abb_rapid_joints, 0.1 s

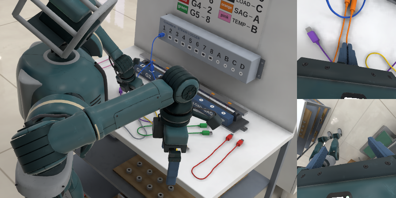R joints 7 123 20 109 -49 102 -153, 312 -366 412, 0 0 -100, 0 -100 0, 110. L joints 57 101 -97 133 -144 59 102, 278 460 30, 28 30 -91, 74 -67 1, 2. Torso joints 484. Base. Camera 171 -1109 1090, 9 82 -56, 100 -5 8
T_ROB_R: MoveAbsJ [7.4,122.9,20.0,108.9,-49.0,102.1,-152.8], vmax, fine, tool0;
T_ROB_R: g_MoveTo 110.0;
T_ROB_L: MoveAbsJ [56.8,101.3,-97.4,132.7,-144.0,58.6,102.0], vmax, fine, tool0;
T_ROB_L: g_MoveTo 2.2;
Set_torso [483.9];
Set_base [0.0,0.0,0.0];

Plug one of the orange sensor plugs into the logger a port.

T_ROB_L: MoveAbsJ [57.9,104.0,-93.5,133.8,-131.6,59.0,93.9], vmax, fine, tool0;
T_ROB_L: g_MoveTo 0.0;
Set_base [0.1,0.1,0.0];
